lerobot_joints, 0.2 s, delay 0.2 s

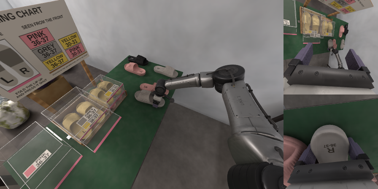R joints 89 59 -121 93 87 -57 5, 506 -402 13, 3 2 -100, -50 86 0, 86. L joints 129 38 -76 87 104 -91 86, 505 168 654, 55 -33 -76, 30 -77 56, 94. Torso joints 262. Base. Head -36 52. Camera 221 -44 660, 50 -36 -79, -59 -81 0
{"right_j1.pos": 89.1, "right_j2.pos": 58.7, "right_j3.pos": -120.6, "right_j4.pos": 93.3, "right_j5.pos": 87.4, "right_j6.pos": -56.8, "right_j7.pos": 5.3, "right_grip.pos": 91, "left_j1.pos": 129.0, "left_j2.pos": 38.2, "left_j3.pos": -75.9, "left_j4.pos": 87.0, "left_j5.pos": 104.2, "left_j6.pos": -91.1, "left_j7.pos": 86.3, "left_grip.pos": 100, "t1.pos": 261.7, "forward.pos": 0.0, "left.pos": 0.0, "turn_left.pos": 0.0, "pan.pos": -36.0, "tilt.pos": 51.9}

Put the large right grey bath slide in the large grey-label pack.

{"right_j1.pos": 91.6, "right_j2.pos": 60.2, "right_j3.pos": -119.5, "right_j4.pos": 95.2, "right_j5.pos": 88.1, "right_j6.pos": -60.1, "right_j7.pos": 5.1, "right_grip.pos": 80, "left_j1.pos": 129.0, "left_j2.pos": 38.2, "left_j3.pos": -75.9, "left_j4.pos": 87.0, "left_j5.pos": 104.1, "left_j6.pos": -91.0, "left_j7.pos": 86.3, "left_grip.pos": 100, "t1.pos": 261.8, "forward.pos": 0.0, "left.pos": 0.0, "turn_left.pos": 0.0, "pan.pos": -36.0, "tilt.pos": 52.1}
